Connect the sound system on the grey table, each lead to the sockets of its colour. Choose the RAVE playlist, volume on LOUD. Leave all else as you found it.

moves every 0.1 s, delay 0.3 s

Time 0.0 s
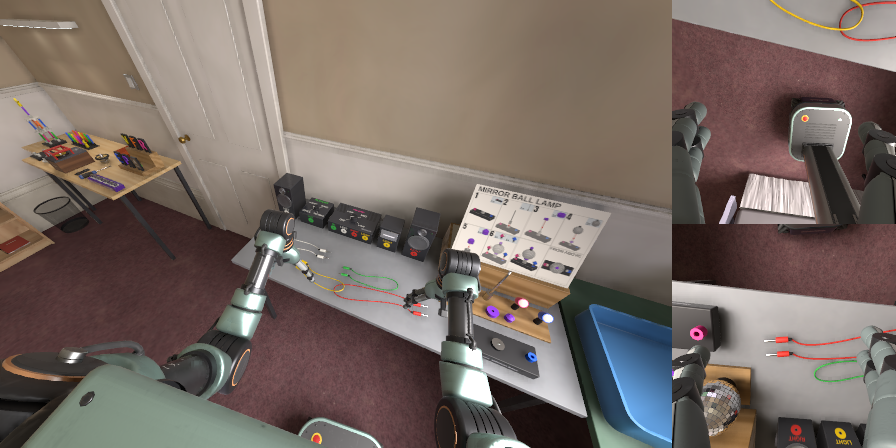C545 R576672329500600500404500528126t500425646i512574647m488574647e556627252 L464662355500600500596500472126t500575645i512426647m488426647e443628283

R500499499 L500499499
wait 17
R501499496t500501500i500499500m500499500 L499499499500502500500t500499500i500501500m500501500
R504496485502498500500t500509500i500491500m500491500 L492502499500510500500t500491500i500509500m500509500
R508492471504495500500t500512500i500488500m500488500 L485506498500520500500t500488500i500512500m500512500
R512488455505493500500t500511500i500489500m500489500 L481510488501530500500t500489500i500511500m500511500
R515486445506492499500t500508499i500490499m500490499 L481512476501538500500t500491500i500511500m500511500
R517486441506491499500t500507500i500489500m500489500 L485514464500541500500t500493500i500511500m500511500
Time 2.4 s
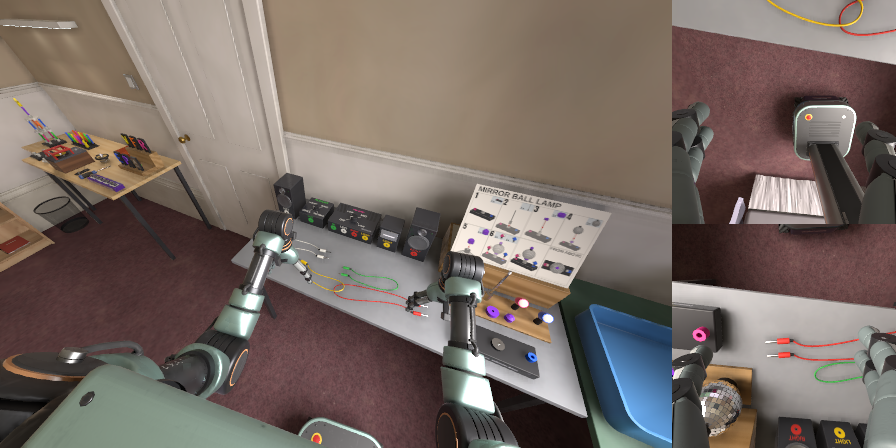C545 R577671325500600501403500526121t500430646i512569647m488569647e556628250 L462663355500600500593500463122t500570646i512431647m488431647e441628282

R517486442505491499500t500506500i500489500m500489500 L491514457500540500500t500494500i500511500m500511500
R517487446505492499500t500506500i500488500m500488500 L497513454500536500500t500494500i500511500m500511500
R515488451505493499500t500507500i500489497m500489497 L501510455500531500500t500494500i500511498m500511498
R511490461504494500500t500507500i500489493m500489493 L504507464500523500500t500493500i500511494m500511494
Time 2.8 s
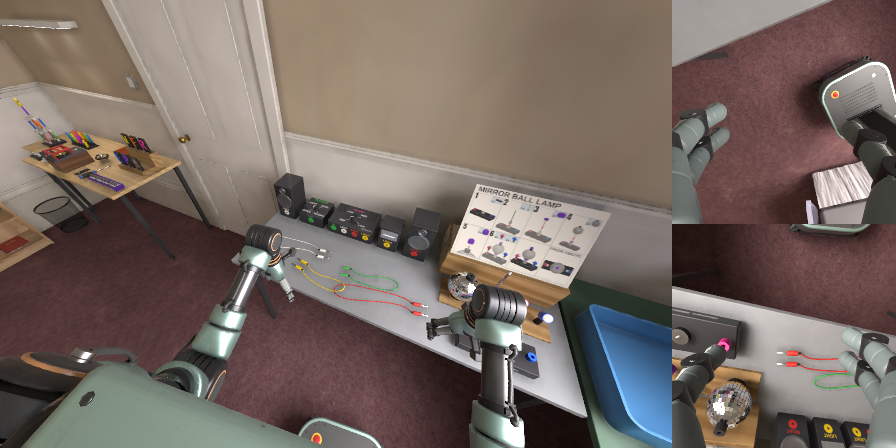C545 R582666306501600509401499516099t500440646i512557647m488557647e561634228 L455668348500600500567500426100t500560646i512443647m488443647e432630274

R507493473503495500500t500508500i500488487m500488487 L504504474500514500500t500492499i500512488m500512488
R504496487t500509498i500488486m500488486 L503502487499507500500t500491498i500512485m500512485
R501498496500499500500t500509494i500489490m500489490 Lt500491495i500511489m500511489
Rt500509491i500489495m500489495 Lt500491491i500511494m500511494
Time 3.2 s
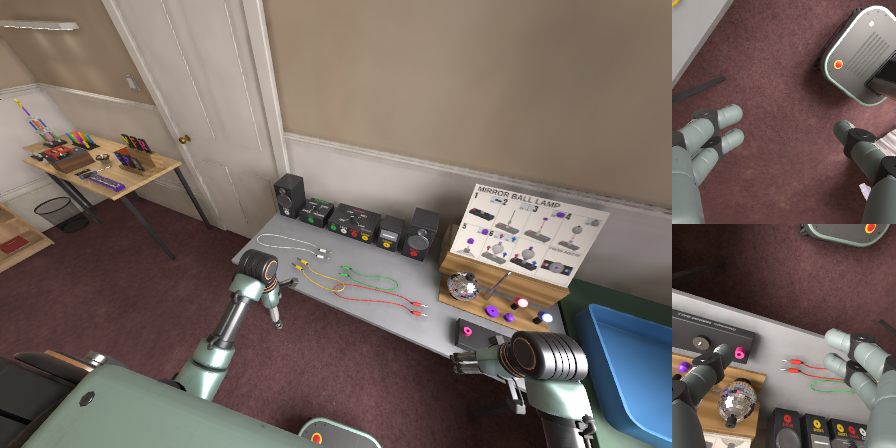C544 R588661286501599517400500504075t500449646i512541643m488541643e579631203 L455673330500600501526501403076t500552646i512459644m488459644e428633258

Rt500510488i500490499m500490499 Lt500490488i500510498m500510498
Rt500512489i500495500m500495500 L499499499t500488488i500505500m500505500
Rt500510492i500496500m500496500 Lt500490492i500505500m500505500
Rt500508496 L500498497t500492496i500505500m500505500
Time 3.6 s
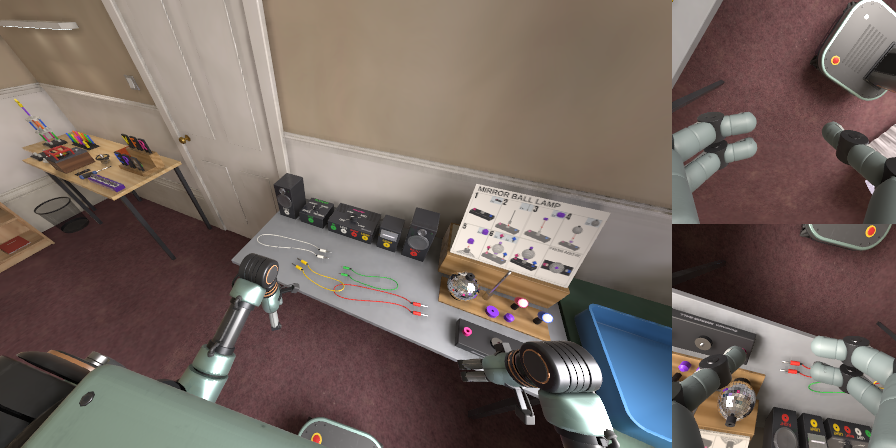C545 R588661283500598517400500503049t500460639i512527631m488527631e586628197 L455673327500600500522500402050t500540640i512472631m488472631e429633255

R500499497t500506499 L499498497t500494499i500504500m500504500
Rt500505500 Lt500495500
Rt500505500
Rt500505499i500498499m500498499 Lt500494499i500503499m500503499
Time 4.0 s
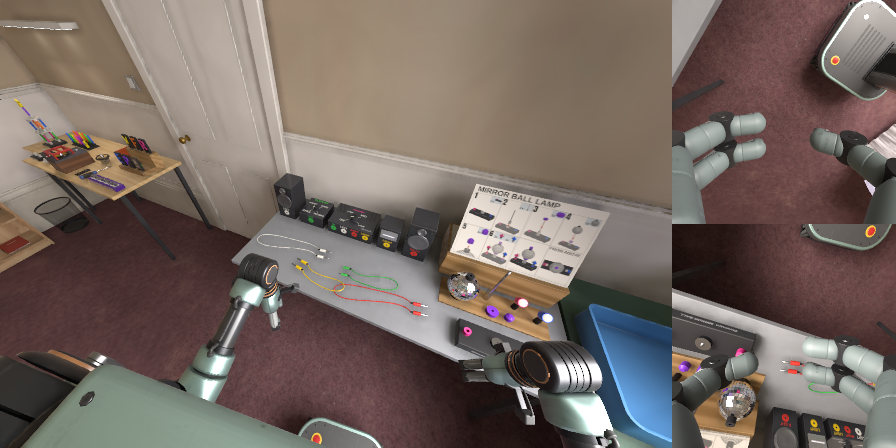C544 R588661283500598517400500503032t500472629i512522631m488522631e585628198 L455673327500600500522500402032t500528629i512479631m488479631e429633255

Rt500500499i500499500m500499500 L500499499t500496500i500501500m500501500
R499500499t500501500 L500500499t500496498i500504498m500504498
R499505499i500501500m500501500e499507500 L500505499t500501500i500499500m500499500e501507499
R499513499e500515500 L500514499t500499500e501515499
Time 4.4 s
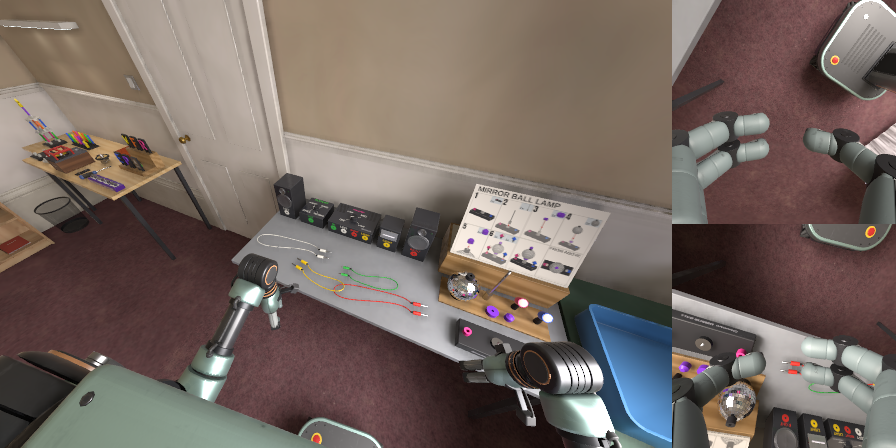C545 R589660283500598517400500503026t500478629i512521630m488521630e586627197 L455673327500600500522500402024t500522629i512481630m488481630e428633255

R500521499e500521500 L499521499t500500501i500498501m500498501e501521499
R500526500e497523499 L499526499e501523498
R500525499e497522499 L499525499e501522498
R499522499e499521499 L500522499e501521499
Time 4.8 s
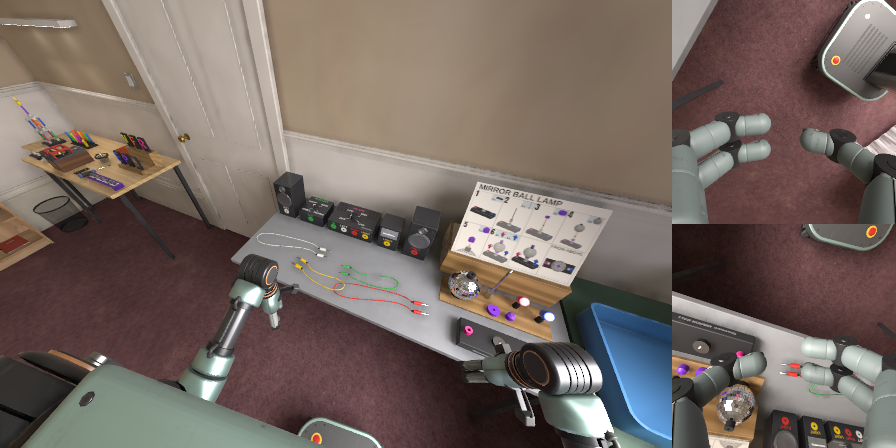C544 R588661283500598517400500503026t500478629i512521630m488521630e586626197 L455673327500600500522500402022t500521629i512482630m488482630e429632255

R499521498e500521499 L500521499e501522499
R499520499e500521500 L500520499e501521500
R500519499e501521500 L499519499e500521500
R500516499e503520501 L499515499e500521501
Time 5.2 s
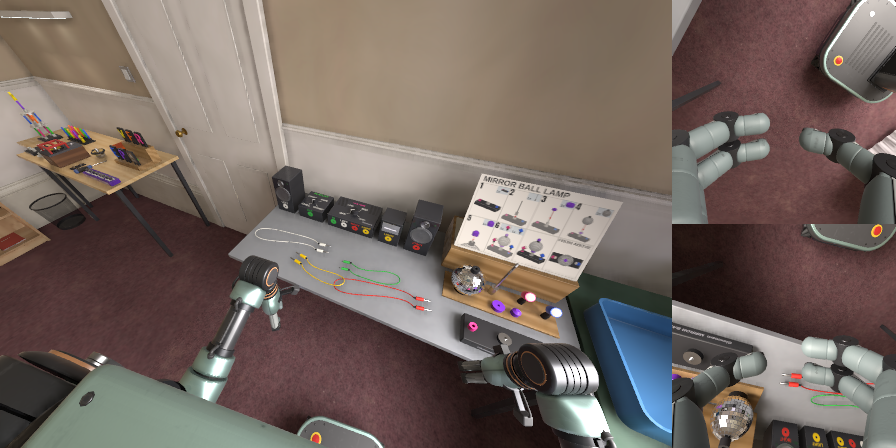C545 R588662283500598517400500503026t500478630i512521630m488521630e585627197 L455675327500600500522500402022t500521629i512481630m488481630e429632254

R500509499e505516502 L500509499e500517502
L500503499
hold
hold
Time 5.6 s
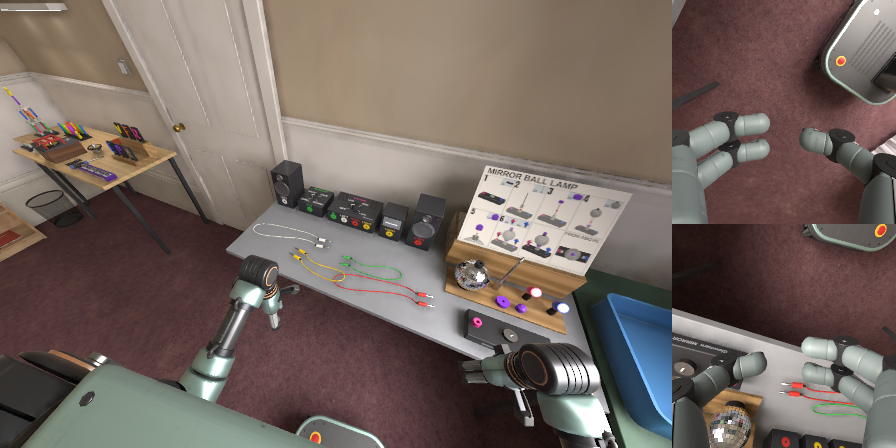C545 R588661283500598517400500503026t500478630i512521630m488521630e585626197 L455674327500600500522500402022t500521629i512481630m488481630e429632254

hold
hold
B502501497
B510505489
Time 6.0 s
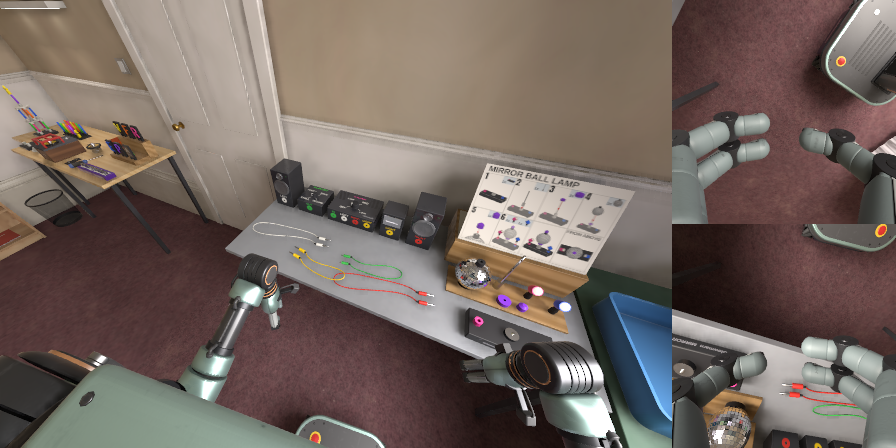C544 R588660283500598517400500503026t500478630i512521630m488521630e586627197 L455673327500600500522500402022t500521629i512481630m488481630e428633255

B521511477
B532517465
B541522455
L498502504500500500500 B550526445
L499501503 B556528439
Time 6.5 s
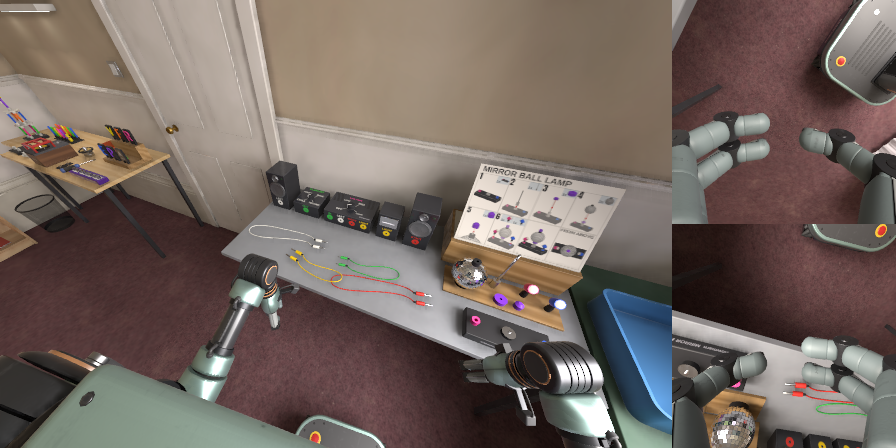C544 R588660284500598518400500503026t500478630i512521630m488521630e586628200 L455672328500600501522501402022t500521629i512481630m488481630e428634257

B560529434
B560529434
B561529432
B556527438
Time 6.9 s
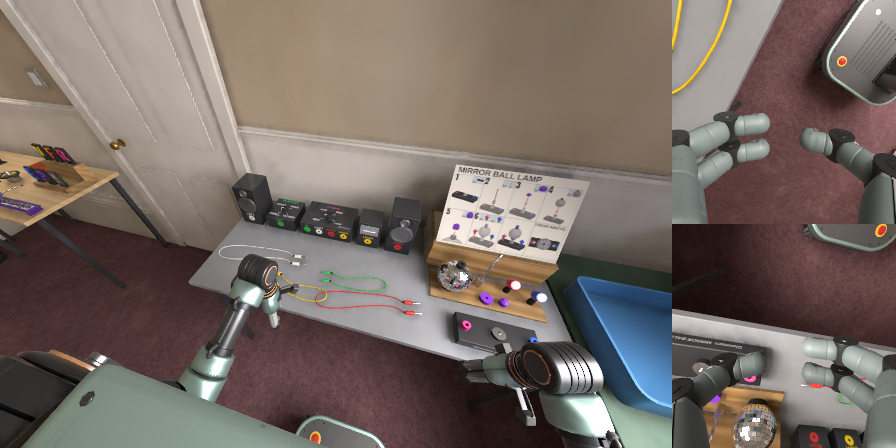C544 R589660283501598518400500503026t500478630i512521630m488521630e587627198 L456673327500600501522501402022t500521629i512481630m488481630e429633255

B552526442
B545523450
B535518461
B525513472
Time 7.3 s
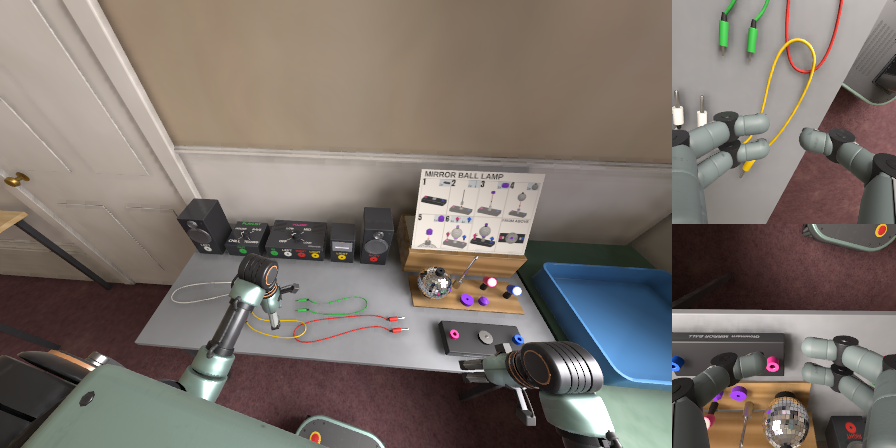C545 R589660283500599517400500503026t500478630i512521630m488521630e586627197 L456673327500600500522500402022t500521629i512481630m488481630e429633254

B514508484
hold
hold
hold
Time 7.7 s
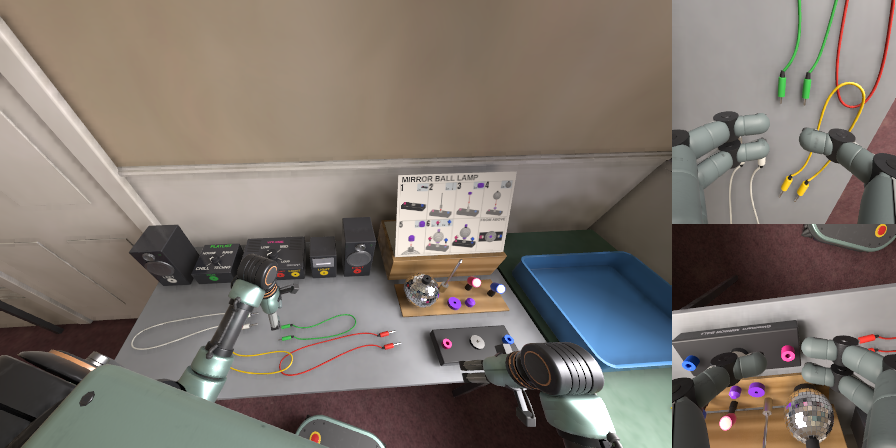C545 R588660282501599517400500503026t500478630i512521630m488521630e586627195 L455673326500600500522500402022t500520629i512481630m488481630e429633252

hold
hold
hold
hold
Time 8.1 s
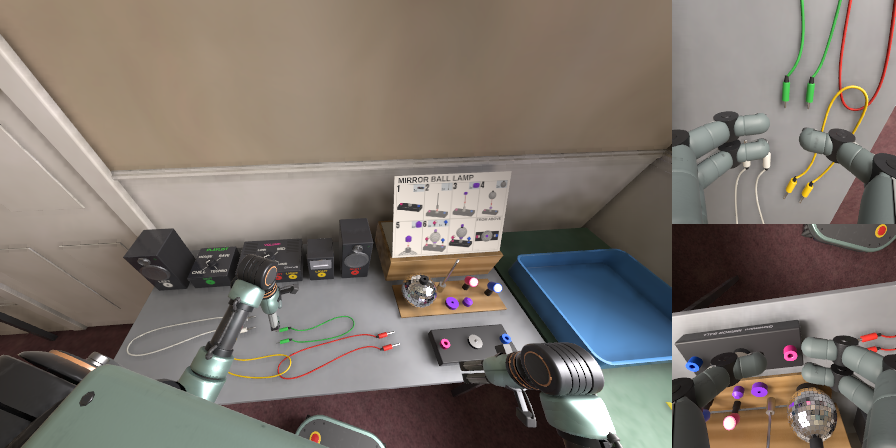C544 R588660283500598518400500503026t500478630i512521630m488521630e586627197 L455673327500600501522501402022t500521629i512481630m488481630e428633255

hold
hold
hold
L502509494503500501500
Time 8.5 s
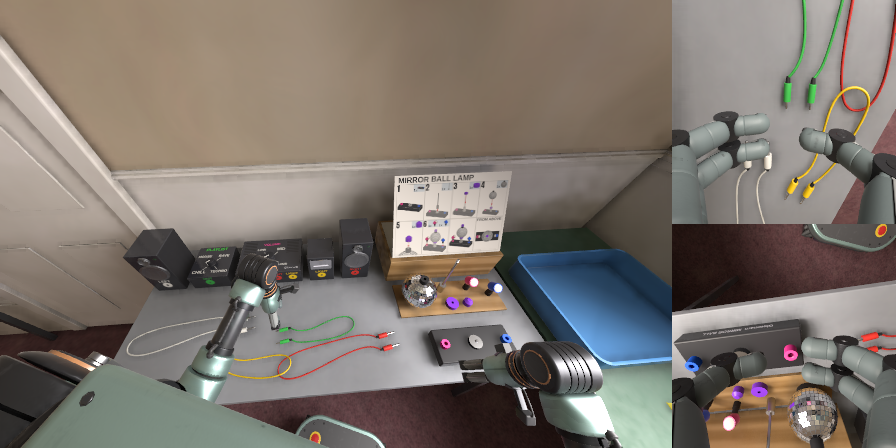C545 R589660283500599517400500503026t500478630i512521630m488521630e586627197 L455673327500600500522500402022t500521629i512481630m488481630e429633254

L504519489507500502500
L507528482510499502500
L508533479511499502500
L508534480510500503500
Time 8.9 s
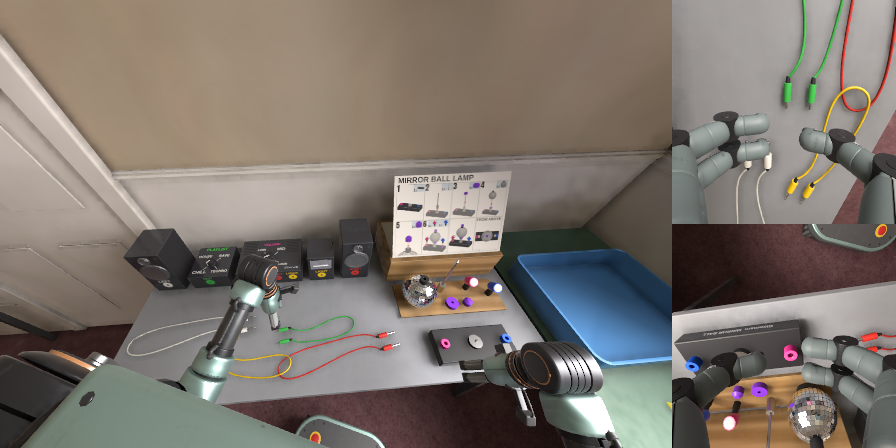C545 R589660283500598517400500503026t500478630i512521630m488521630e586627197 L456674326500600502522502402022t500520629i512481630m488481630e429634253

L506532483509500503500
L504526489
L501519495
L500512499
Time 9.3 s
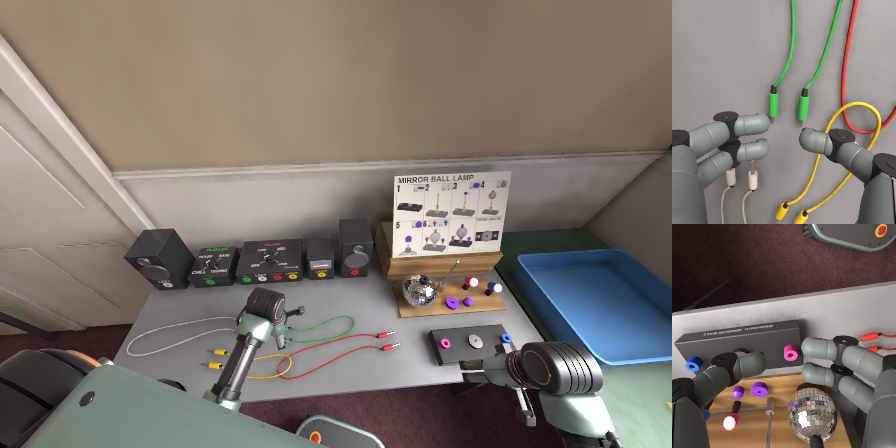C544 R588660283500598517400500503026t500478630i512521630m488521630e586627198 L458687320496599516522516404022t500520629i512481630m488481630e438633235

L499506499
hold
hold
hold
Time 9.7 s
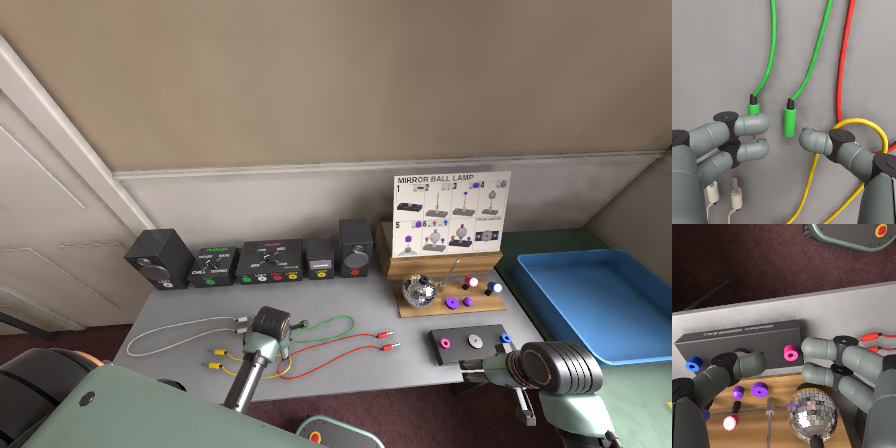C544 R588660283500598517400500503026t500478630i512521630m488521630e586627197 L459696317495598520522521405022t500520629i512481630m488481630e441632229

hold
hold
hold
L499500501
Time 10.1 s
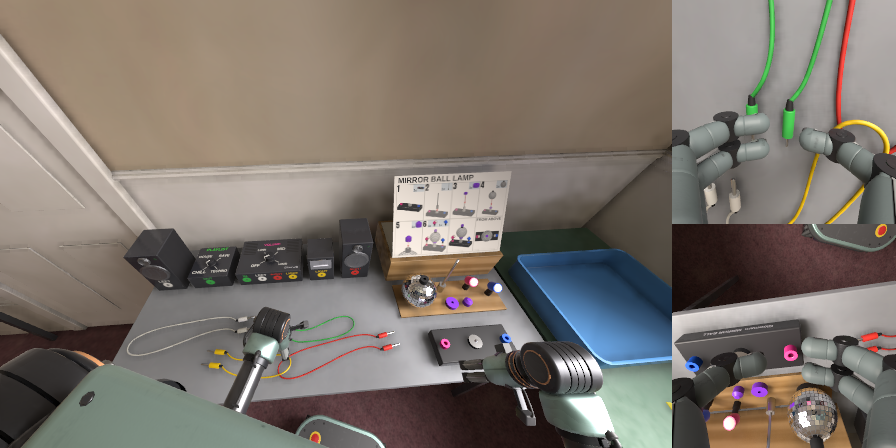C544 R588660283500598517400500503026t500478630i512521630m488521630e586627197 L459696317495598520522521405022t500520629i512481630m488481630e441632229

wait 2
L500500499
hold
L500501499
L500505500
L500510501
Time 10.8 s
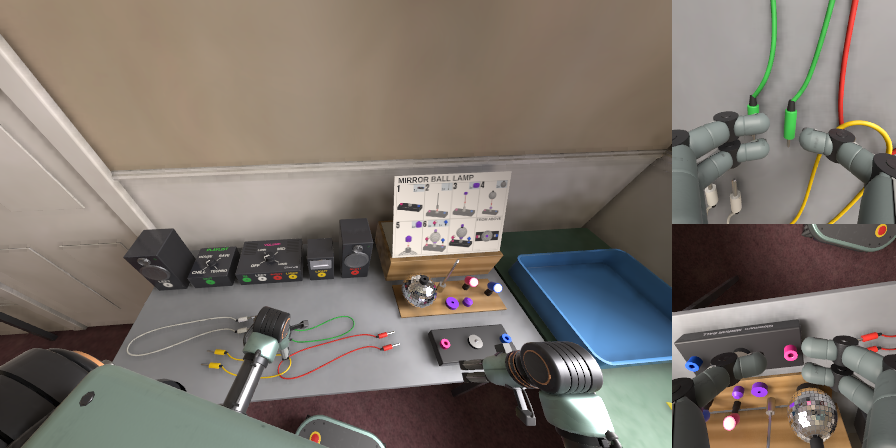C544 R588660283500598517400500503026t500478630i512521630m488521630e586627197 L459697317495598520522521405022t500520629i512481630m488481630e441632229

L500513501
L499512500
L499510500501501499500
L500508499t500495500i500504500m500504500
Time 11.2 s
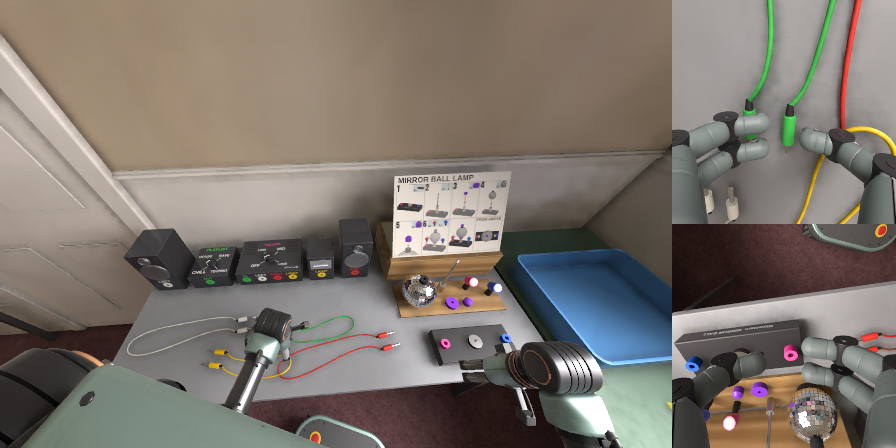C544 R588660283500598517400500503026t500478630i512521630m488521630e586627198 L460700317495598520522521405022t500520629i512481630m488481630e441632230

L501505497499500499500t500494500i500505500m500505500
L501504495496500499500
L501503494494500499500t500496500i500505500m500505500
L501503494492500498500i500505500m500505500
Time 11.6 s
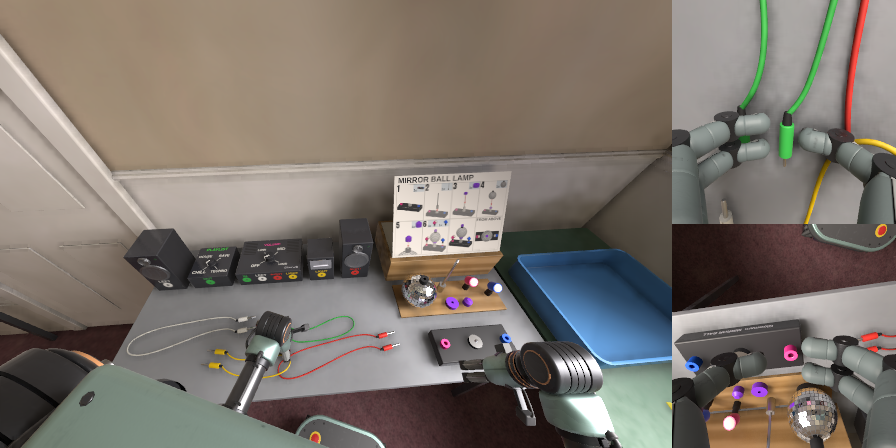C544 R588660283500598517400500503026t500478630i512521630m488521630e586627198 L460703317496598520522521405019t500519629i512482630m488482630e441632230

L501503493492500498500t500498500i500505500m500499500
L500502494492500498500t500498501i500505500m500498500
L500501494494500498500t500500499i500502499m500502499
L500501495495500499500t500495497i500505497m500508497
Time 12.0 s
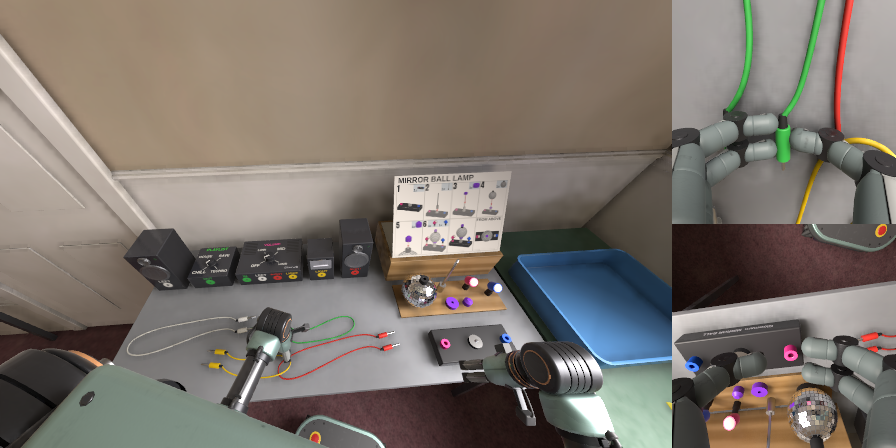C544 R588660283500598517400500503026t500478630i512521630m488521630e586627197 L460704315497599513522513403008t500513629i512487630m488487630e440633233

Lt500491493i500509495m500512495
L500500498t500489493i500509495m500511495
L500496498i500509496
L500491499
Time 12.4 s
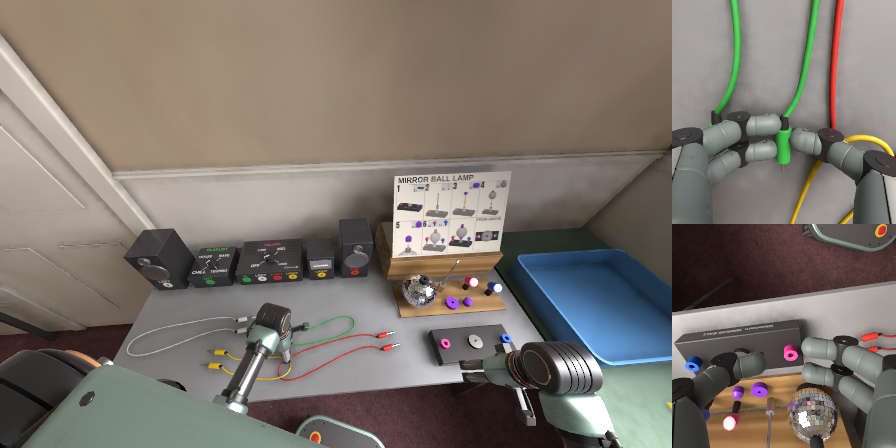C544 R588660283500598517400500503026t500478630i512521630m488521630e586627197 L460705314500600504522504403006t500512629i512490630m488488630e439634236

L499482500
L499476499t500489494i500509496m500510496
L499478499i500509495m500510495
L500483499
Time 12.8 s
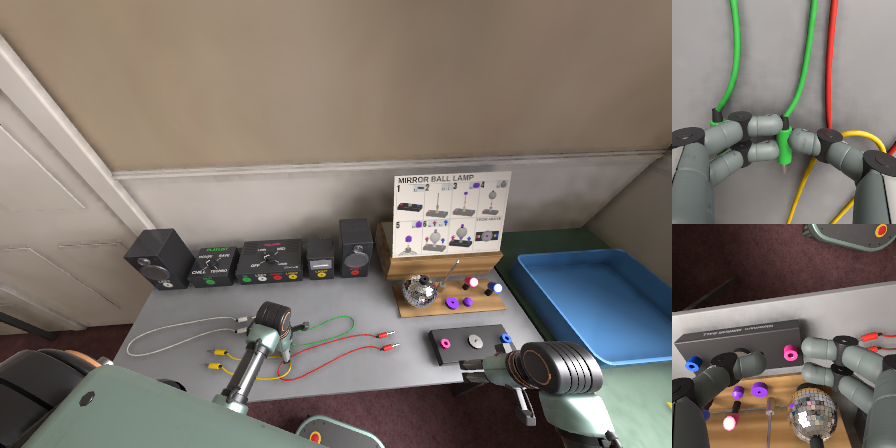C544 R588660283500598517400500503026t500478630i512521630m488521630e586627197 L461703313499600503522503403004t500512628i512491630m488490630e439634236

L500491500
hold
hold
L499499499
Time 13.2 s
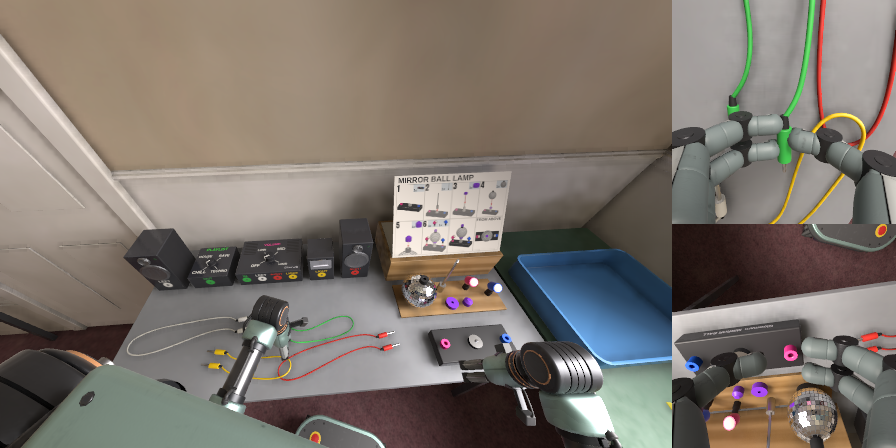C544 R588660283500598517400500503026t500478630i512521630m488521630e586627197 L461695313499600503522503403004t500511629i512491630m488490630e438633235

L498497500
L491489506
L483481513500504500500
L473481521499518500500
L466487525498533500500
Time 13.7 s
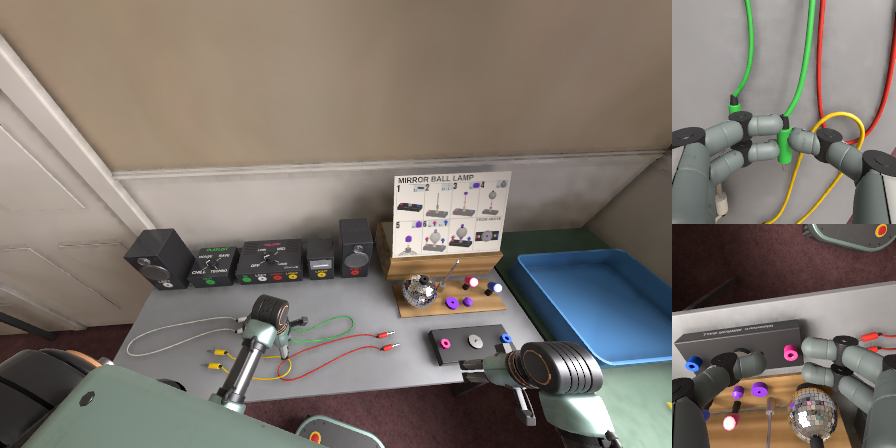C544 R588660283500598517400500503026t500478630i512521630m488521630e586627197 L460694313499600503522503403004t500511629i512491630m488490630e438633236

L464494527498541500500
L466498525498543500500
L468499524498543500500
L470499524498542500500
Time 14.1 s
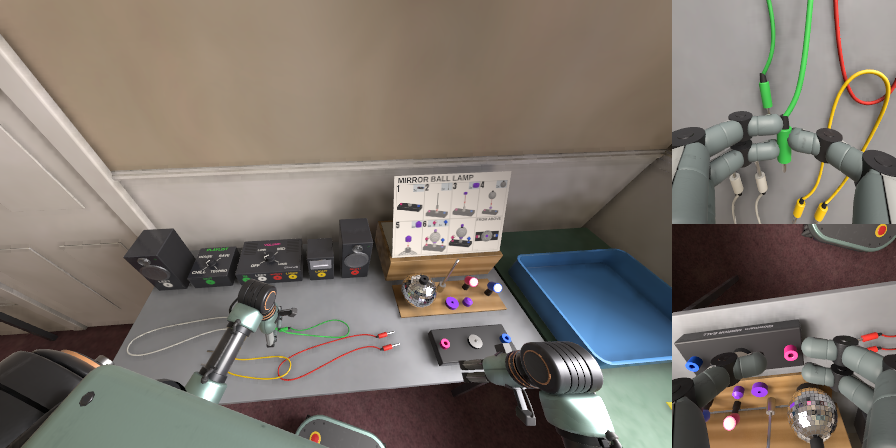C544 R588660283500598517400500503026t500478630i512521630m488521630e586627197 L451688322500600502498502400004t500511629i512491630m488490630e424632246

L470499525499543499500
L469499526499544499500
L468499528498543499500
L468501530498542499500
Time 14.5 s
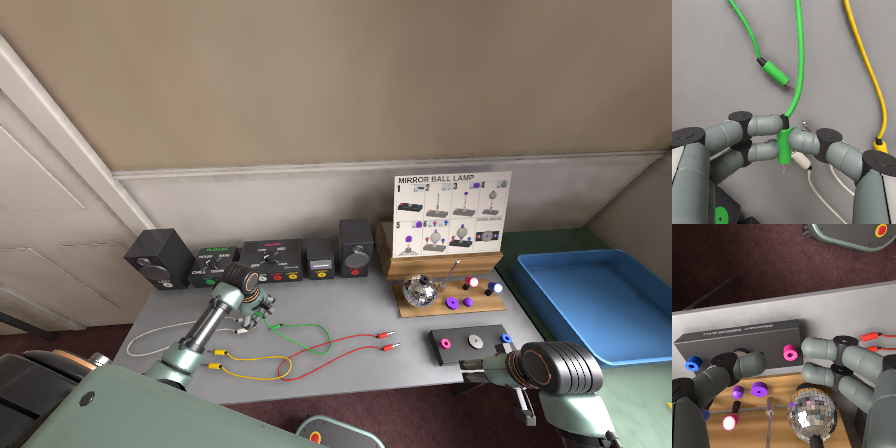C545 R589660283500598517400500503026t500478630i512521630m488521630e586627197 L438687332500600499441499419004t500511629i512491630m488490630e411628258

L470509531499539498500
L474517530499533498500
L481518524500520499500
L488515518
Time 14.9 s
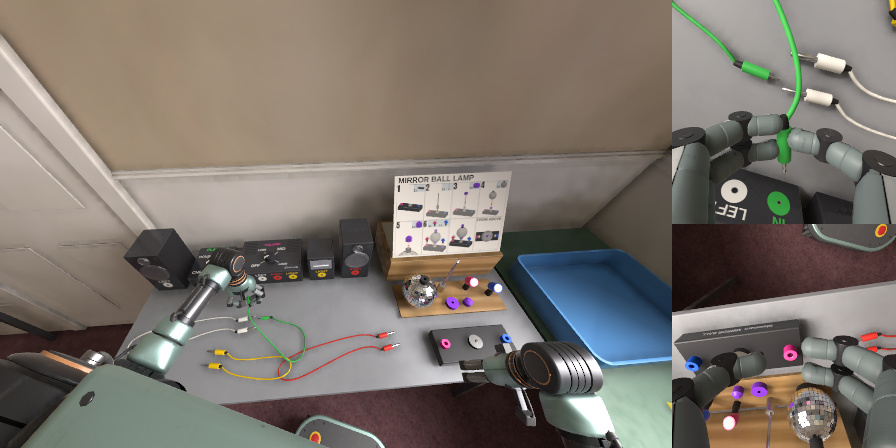C545 R589660283500598517400500503026t500478630i512521630m488521630e586627197 L426687343500600496408499461004t500511629i512491630m488490630e406623270

L493510511
L497503505
L499500501
hold
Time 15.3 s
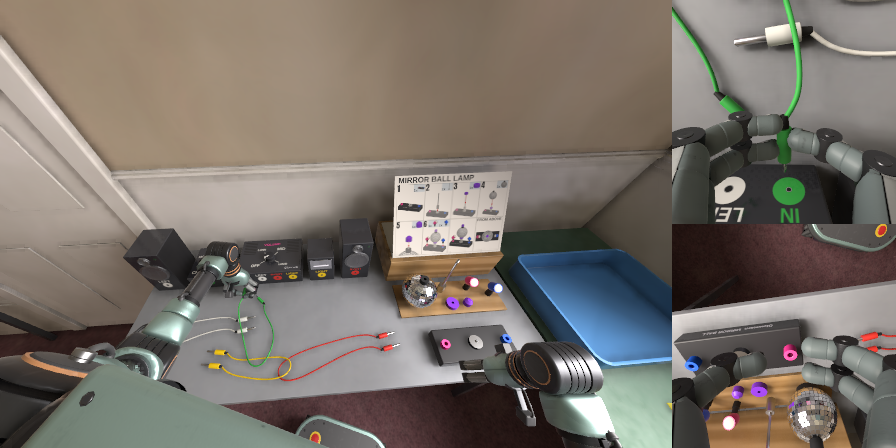C545 R589660283500598517400500503026t500478630i512521630m488521630e586627197 L416695355501600494400501498004t500511629i512491630m488490630e410621280

L500499499
hold
hold
hold
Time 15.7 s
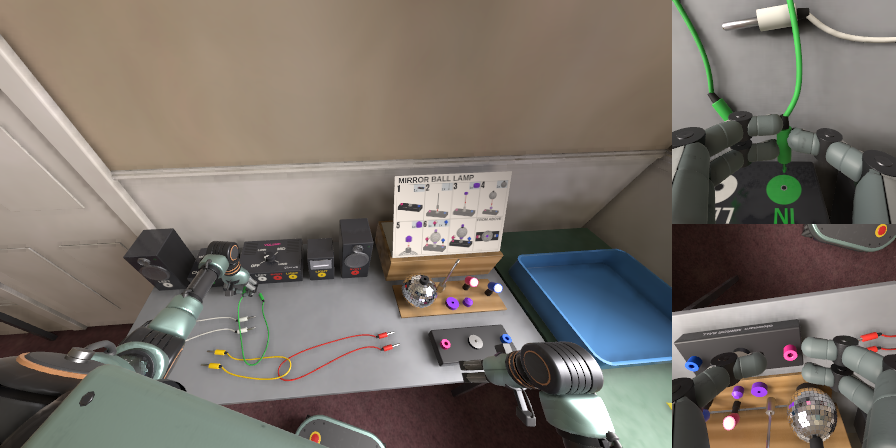C545 R588660283500598517400500503026t500478630i512521630m488521630e586627197 L415696357501600495400501498004t500511629i512491630m488490630e411621282

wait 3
L500499500
L500499503500500501500
L500498505500501501500
L500498505
L500498505
L500499505
